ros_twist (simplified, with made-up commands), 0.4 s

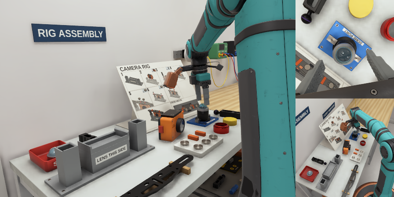R 559 -447 100, -5 -9 -99, -85 52 0, 80. Camera -36 334 323, 76 -61 -21, -63 -77 -5

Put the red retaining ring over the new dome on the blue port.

twist: {linear: {x: -0.160, y: 0.062, z: -0.010}, angular: {x: 0.13, y: -0.12, z: -0.91}}
gripper: {position: 0.075}
